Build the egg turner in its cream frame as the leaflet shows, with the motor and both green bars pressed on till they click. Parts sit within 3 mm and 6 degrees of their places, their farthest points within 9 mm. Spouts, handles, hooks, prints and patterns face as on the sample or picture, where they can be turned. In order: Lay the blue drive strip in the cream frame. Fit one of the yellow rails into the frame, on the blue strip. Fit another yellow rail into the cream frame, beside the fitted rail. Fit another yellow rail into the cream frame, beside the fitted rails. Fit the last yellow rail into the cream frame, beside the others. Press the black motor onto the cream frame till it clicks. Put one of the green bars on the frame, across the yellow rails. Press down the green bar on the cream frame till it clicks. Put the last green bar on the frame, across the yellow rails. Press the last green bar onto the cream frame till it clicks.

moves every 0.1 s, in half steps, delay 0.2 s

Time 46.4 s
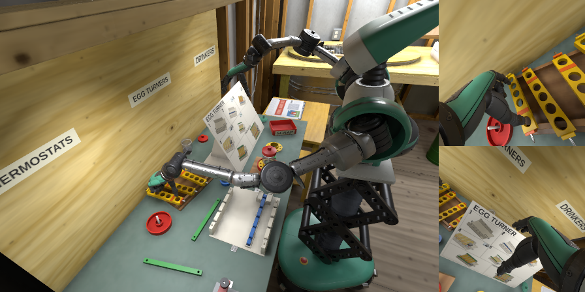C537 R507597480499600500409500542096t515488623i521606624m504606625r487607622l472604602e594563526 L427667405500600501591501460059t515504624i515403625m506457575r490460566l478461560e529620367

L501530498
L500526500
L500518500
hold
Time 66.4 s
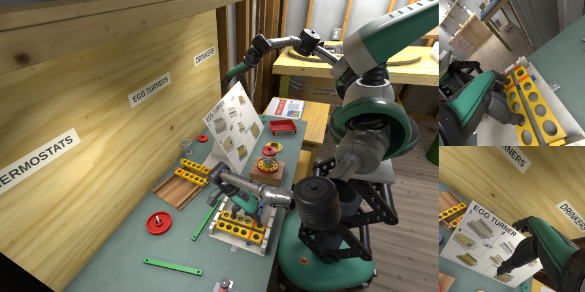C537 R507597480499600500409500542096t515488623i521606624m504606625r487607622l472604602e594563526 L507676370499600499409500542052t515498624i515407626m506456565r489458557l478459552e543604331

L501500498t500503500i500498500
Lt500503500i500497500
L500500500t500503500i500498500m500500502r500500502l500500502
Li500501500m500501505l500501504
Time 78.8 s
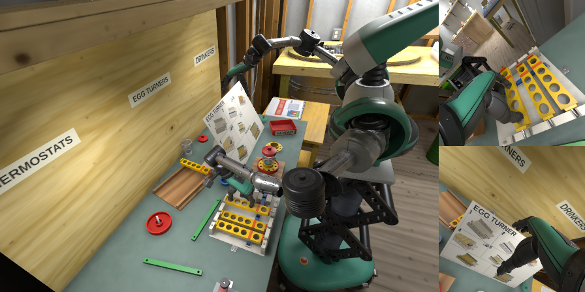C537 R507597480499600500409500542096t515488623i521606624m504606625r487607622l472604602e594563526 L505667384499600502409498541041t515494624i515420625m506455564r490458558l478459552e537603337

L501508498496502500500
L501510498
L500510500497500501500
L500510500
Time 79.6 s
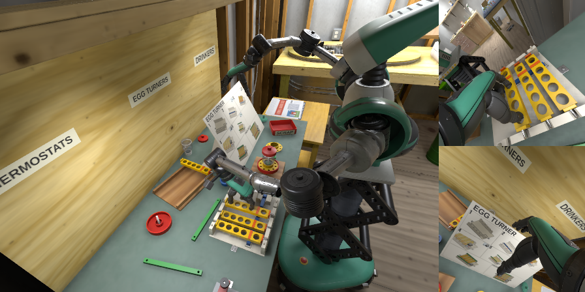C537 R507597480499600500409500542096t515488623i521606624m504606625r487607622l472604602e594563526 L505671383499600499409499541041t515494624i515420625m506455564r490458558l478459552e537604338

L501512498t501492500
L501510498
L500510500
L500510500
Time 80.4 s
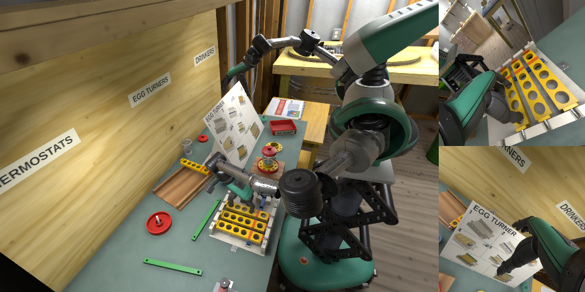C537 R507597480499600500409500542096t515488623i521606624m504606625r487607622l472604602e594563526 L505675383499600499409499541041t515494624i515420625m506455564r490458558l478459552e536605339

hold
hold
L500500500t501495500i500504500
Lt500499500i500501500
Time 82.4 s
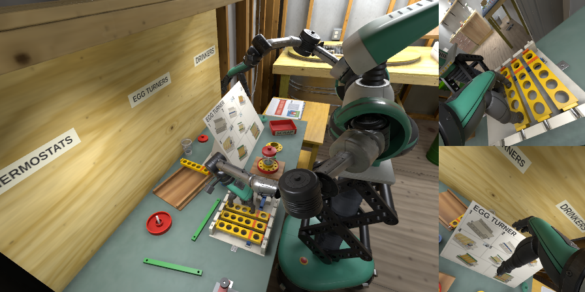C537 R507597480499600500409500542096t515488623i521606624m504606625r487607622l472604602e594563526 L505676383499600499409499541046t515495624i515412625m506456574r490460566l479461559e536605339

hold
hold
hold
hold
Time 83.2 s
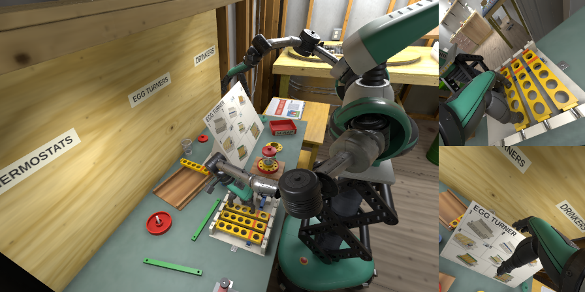C537 R507597480499600500409500542096t515488623i521606624m504606625r487607622l472604602e594563526 L505676383499600499409499541046t515495624i515412625m506456574r490460566l478461559e536605339

hold
L500494500
L500486500
L500470500500494500500
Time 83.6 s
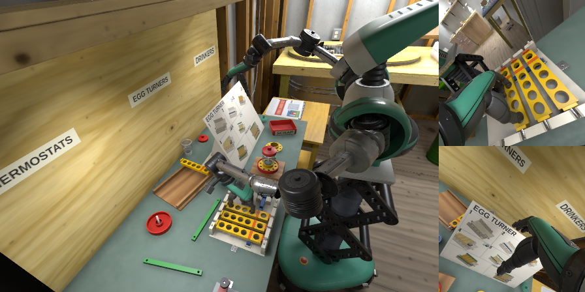C537 R507597480499600500409500542096t515488623i521606624m504606625r487607622l472604602e594563526 L505676383499600499409499541046t515495624i515412625m506456574r490460566l478461559e536605339

L500456500500486500500
L491442505500476500500
L480438515500464500500
L461444526500450500500e484484519
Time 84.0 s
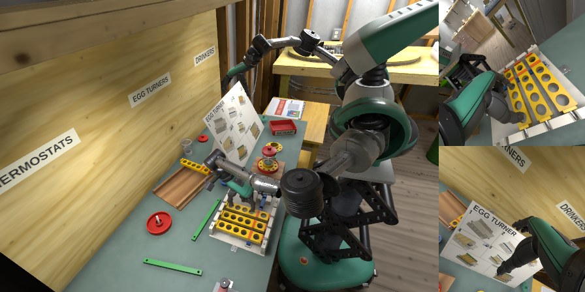C537 R507597480500600500409500542096t515488623i521606624m504606625r487607622l472604602e594563526 L504670383499600499407499537046t515495624i515412625m506456574r490460566l478461559e537604338

L443460537500440500500
L425474546500434500500
L417488554500430500500
L411494557500428500500
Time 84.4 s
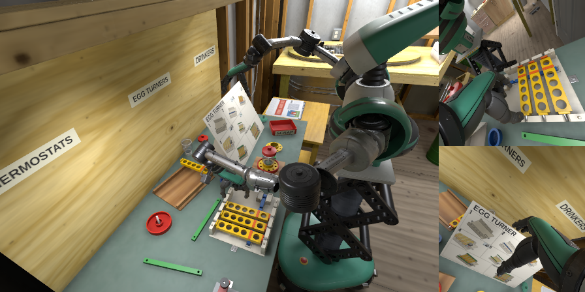C537 R507597480499600500409500542096t515488623i521606624m504606625r487607622l472604602e594563526 L497659388499600499400499504046t515495624i515412625m506456574r490460566l478461559e534601341

L411496557499428502500
L421494551501436503500
L434496542501446503500e482494556
L453498529499462502500
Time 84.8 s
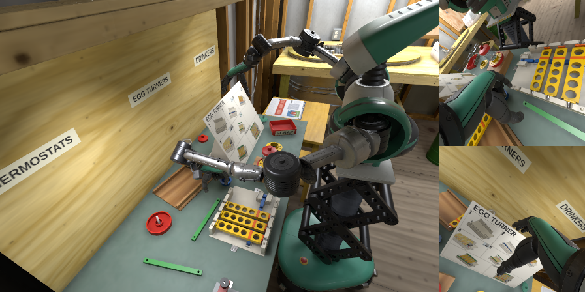C537 R507597480499600500409500542096t515488623i521606624m504606625r487607622l472604602e594563526 L479657400501600498411500455046t515495624i515412625m506456574r490460566l478461559e527603356

L471498519498476504500
L487500509
L495500502501496503500
hold
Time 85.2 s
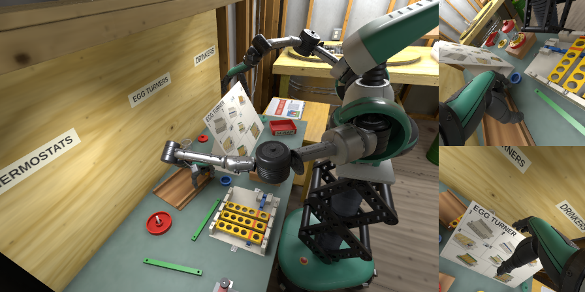C537 R507597480499600500409500542096t515488623i521606624m504606625r487607622l472604602e594563526 L469656406501600498428500431046t515495624i515412625m506456574r490460566l478461559e525602366

hold
hold
hold
B500501502
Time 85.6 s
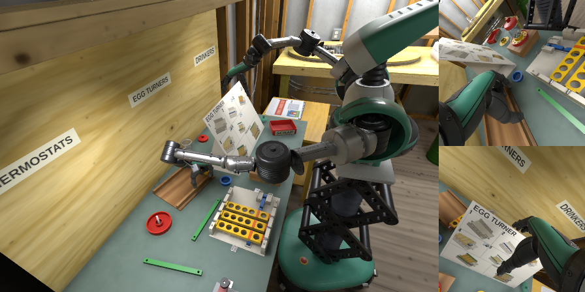C537 R507597480499600500409500542096t515488623i521606624m504606625r487607622l472604602e594563526 L468656407500600499429499429046t515495624i515412625m506456574r490460566l478461559e525602365

B500509509
B500521521
B499534534
B498543544
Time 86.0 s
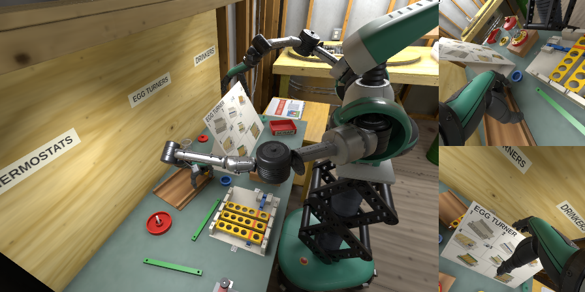C537 R506597478499600499409500541096t515488623i521606624m504606625r487607622l472604602e592563524 L468656405500600498430499429046t515495624i515412625m506456574r490460566l478461559e525602363

B498549550
B498551552
B497548549
B498541543
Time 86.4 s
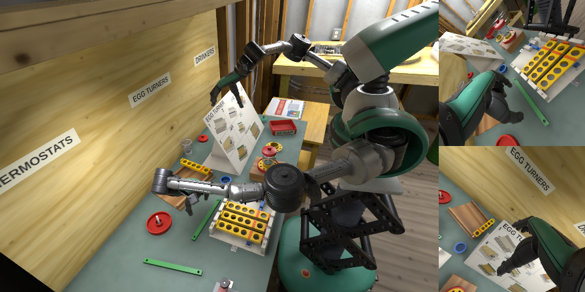C537 R494597447500600500405500530096t515488623i521606624m504606625r487607622l472604602e575563504 L465656370500600499439499421046t515495624i515412625m506456574r490460566l478461559e527602336

B499532533
B500520521
hold
hold
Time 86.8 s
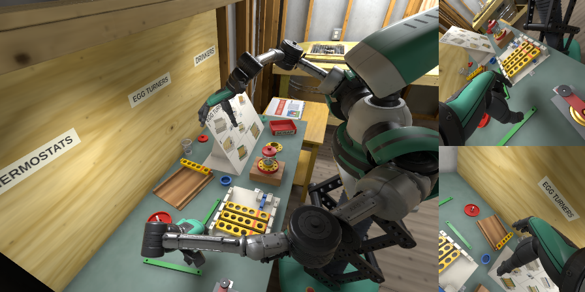C537 R487597413500600500402500518096t515488623i521606624m504606625r487607622l472604602e559563480 L467656333500600499449500414046t515495624i515412625m506456574r490460566l478461559e533602308

hold
hold
hold
hold
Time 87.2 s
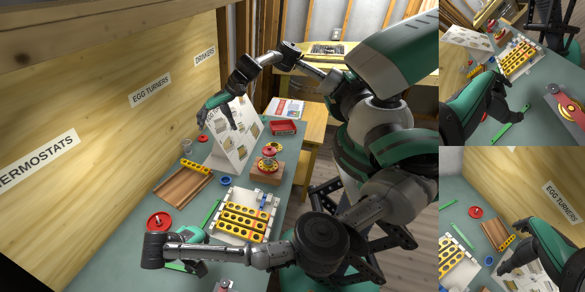C537 R486597411500600500401500516096t515488623i521606624m504606625r487607622l472604602e558563478 L468656331500600499450499413046t515495624i515412625m506456574r490460566l478461559e534602305

hold
hold
hold
hold
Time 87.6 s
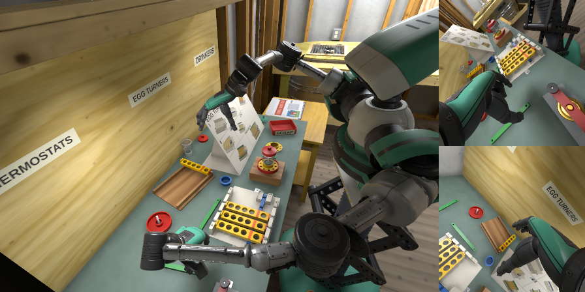C537 R486597410500600500401500516096t515488623i521606624m504606625r487607622l472604602e558563478 L468656329500600499450499413046t515495624i515412625m506456574r490460566l478461559e534602305

hold
Rm500499500
Ri498500500m500485500r500492501l500499501
Ri496500500m500453485r500462496l502480507
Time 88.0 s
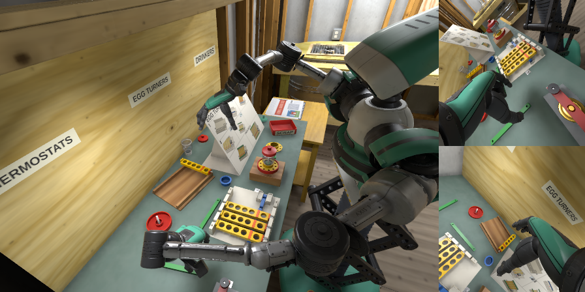C537 R486597411500600500401500516096t515488623i521606624m504606625r487607622l472604602e558563478 L468656330500600499450499413046t515495624i515412625m506456574r490460566l478461559e534602305

Ri495500500m501445465r502437471l505448498
Rm502459453r502447450l507438471
Ri498500500m502483464r502474452l505459452
Rm501495483r501496473l502486462
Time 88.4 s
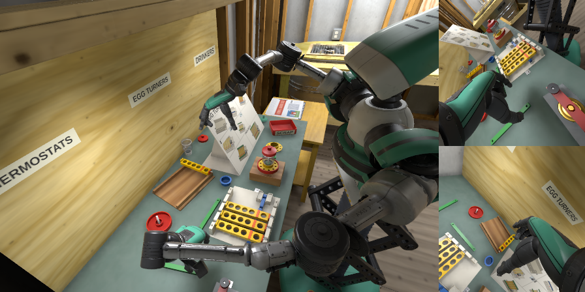C537 R486597410500600500401500516080t515488623i517606624m504561610r487566616l474580609e558563478 L468656330500600499450499413046t515495624i515412625m506456574r490460566l478461559e534602305

Rl500500483
Rm500499499
R498504504t500505501i500495501r500500499l501501498
R495512506502502501500t500511501i500489501r500500499
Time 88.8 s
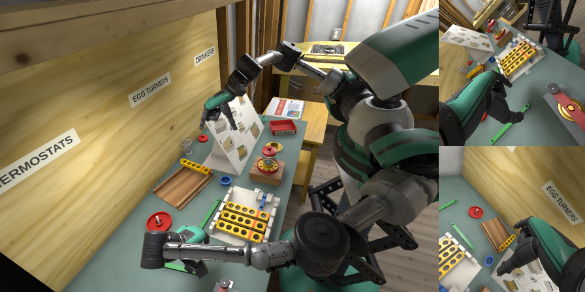C537 R486597410500600500401500516072t515488623i515605624m506544575r490540568l478538562e558563478 L468656330500600499450499413046t515495624i515412625m506456574r490460566l478461559e534602305

R488528516503506499500t500512501i500488501
R481544526505508498500t500513500i500487500l500500499
R471560537507512499500t500511500i500494500
R465574545510514498500t500506500i500494500
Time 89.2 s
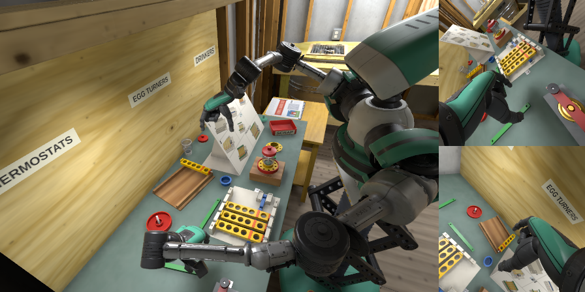C537 R485600412500600501402499518056t515498624i516595625m506543575r490540566l479539560e557564478 L468656330500600499450499413046t515495624i515412625m506456574r490460566l478461559e534602305

R462582548510516498500t500504500i500496500
R462584548510516498500t500507500i500491500m500500498r500500498l500500499
R461584550510516498500t500501500i500499500m500500499r500500499l501500500
R461584550510516498500r500500501l501500500
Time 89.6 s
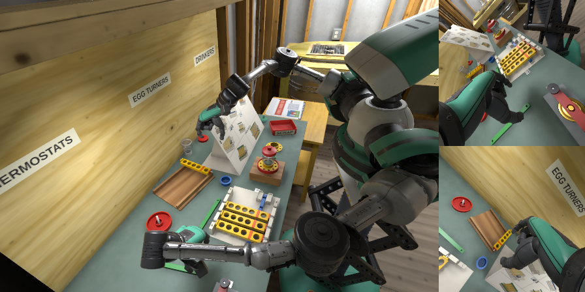C537 R478615421502600507404500527042t515507624i516586625m506543575r490540566l479539560e555569478 L468656330500600499450499413046t515495624i515412625m506456574r490460566l478461559e534602305

R461584550510516498500m500500501r500500501l500500501
R461584550511516496500
R461584550511516496500t500495500i500505500
R459582549508516497500t500490500i500511500
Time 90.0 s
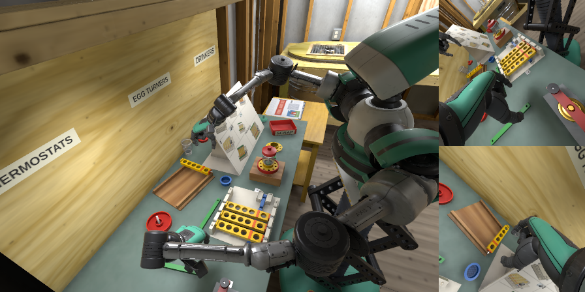C537 R470632432505599513408500539040t515509624i516585625m506543574r490540566l479539560e552577476 L468656330500600499450499413046t515495624i515412625m506456574r490460566l478461559e534602305

R462582546508516497500t500489500i500511500
R467582542508514497500
R474576532507510499500
R483566523504506500500t500499500
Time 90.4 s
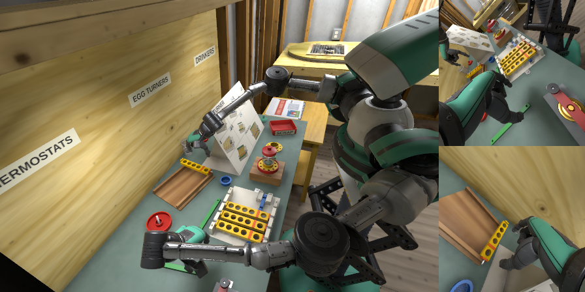C537 R462650442511598518413500549054t515500624i515595625m506543574r490540566l478539560e547586470 L468656330500600499450499413046t515495624i515412625m506456574r490460566l478461559e534602305

R490550511502504501500
R496532505
R499516502
hold
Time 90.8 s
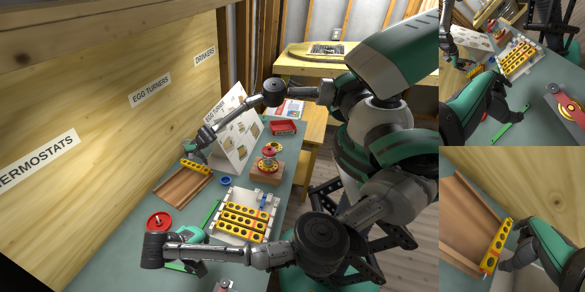C537 R458664448513597521416500554058t515497624i515597625m506543574r490540566l478539560e545595464 L468656330500600499450499413046t515495624i515412625m506456574r490460566l478461559e534602305

R501502498
hold
hold
hold
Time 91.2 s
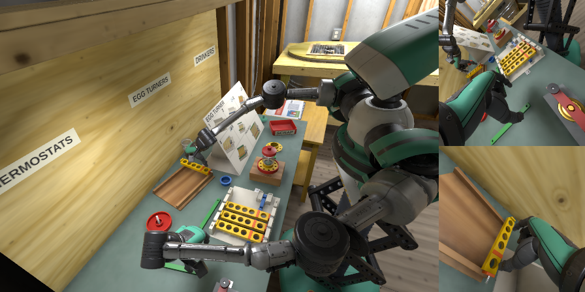C537 R457667448513597521416499554058t515497624i515597625m506543574r490540566l478539560e545596463 L468656330500600499450499413046t515495624i515412625m506456574r490460566l478461559e534602305

R499508502
R497518501501500498500
R496528500
R496530498
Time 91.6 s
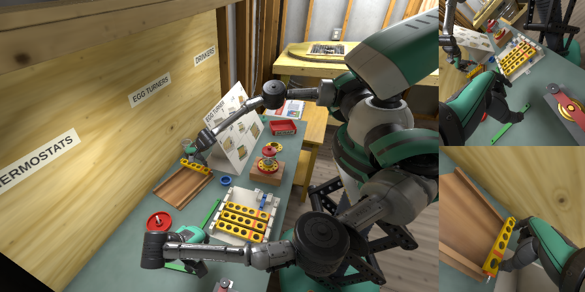C537 R457667448513597521416499554058t515497624i515597625m506543574r490540566l478539560e545597463 L468656330500600499450499413046t515495624i515412625m506456574r490460566l478461559e534602305

R500528500
R500520500
hold
hold
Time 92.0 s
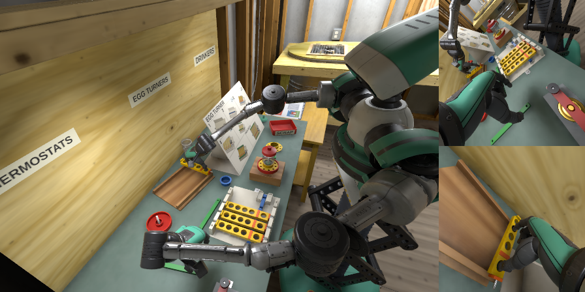C537 R457673448514597521416500554058t515497624i515597625m506543574r490540566l478539560e545601460 L468656330500600499450499413046t515495624i515412625m506456574r490460566l478461559e534602305

hold
Rt500505500i500494500
hold
Rt500505500i500494500
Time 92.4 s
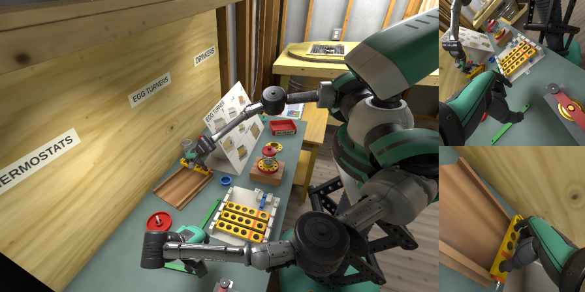C537 R457675448514597521416500554058t515497624i515597625m506543574r490540566l478539560e545601460 L468656330500600499450499413046t515495624i515412625m506456574r490460566l478461559e534602305

Rt500502500i500498500
Rt500507501i500493501m500500498r500500498l500500498
Rt500508501i500492501m500500497r500500497l501500497
Rt500509501i500491501m500500497r500500497
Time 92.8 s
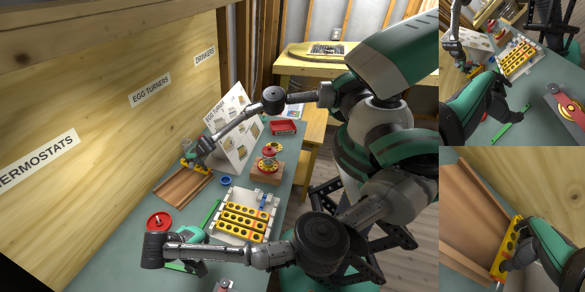C537 R456675448514597521416500554053t515500624i515592625m506543574r490540566l478539560e545601460 L468656330500600499450499413046t515495624i515412625m506456574r490460566l478461559e534602305

Rm500500497r500500497l501501497
Rm500500497r500500497
Rm500500497r500500497l500500498
Rm500500497r500500497l500500498
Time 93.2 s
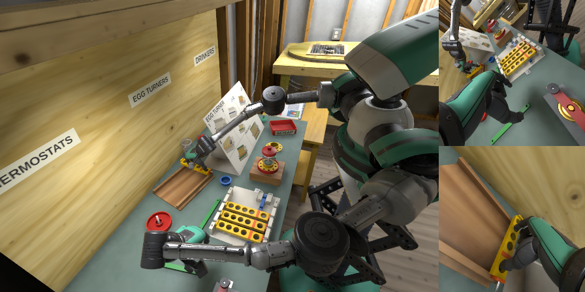C537 R456675448514597521416500554052t515501625i515592625m506543571r490540563l479539557e545601460 L468656330500600499450499413046t515495624i515412625m506456574r490460566l478461559e534602305

hold
R500494500m500500497r500501498l500501498
R500484500
R502466501
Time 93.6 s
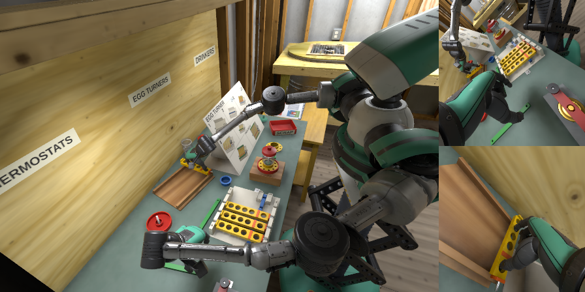C537 R456675448514597521416500554052t515501625i515592625m506543567r490540559l479540554e545601460 L468656330500600499450499413046t515495624i515412625m506456574r490460566l478461559e534602305

R504448497m500501499r499501499l500501499
R511436490
R525438476500498500500
R543452461500496500500
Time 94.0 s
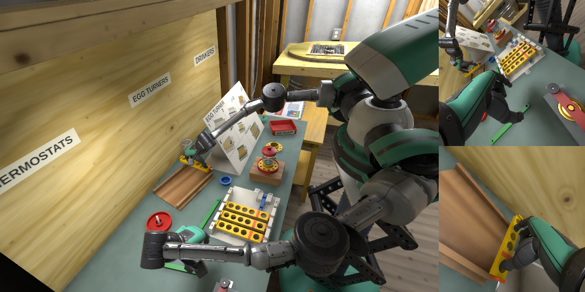C537 R457668448513597521416500554052t515501625i515592625m506544565r490541558l478541553e545598462 L468656330500600499450499413046t515495624i515412625m506456574r490460566l478461559e534602305

R559468446
R572484432500496500500
R580494425498496499500
R583500422499494497500
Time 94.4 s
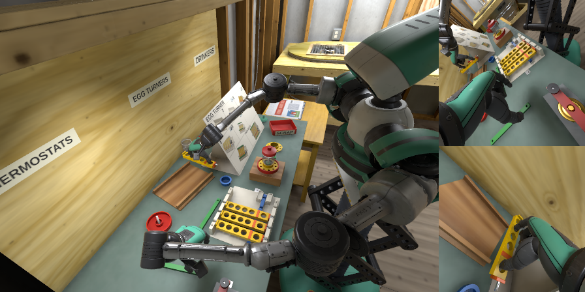C537 R465658440512597522415499552052t515501625i515592625m506544564r490541557l478541552e546590467 L468656330500600499450499413046t515495624i515412625m506456574r490460566l478461559e534602305

R583500422501494498500
R584502420501494498500
R582500420498494499500
R582500420
